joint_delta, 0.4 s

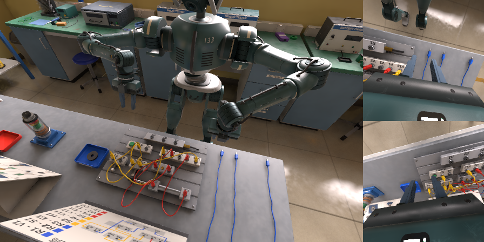R joints 82 69 -78 137 75 -88 67, 371 -243 177, 30 0 -95, 0 100 0, 40. L joints 104 41 -112 99 113 -86 52, 411 190 144, -30 -1 -95, 0 100 -1, 36. Torso joints 387. Base. Camera 860 141 710, -65 -17 -74, -27 96 1

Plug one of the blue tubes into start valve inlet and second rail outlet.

L420447488346588397403500
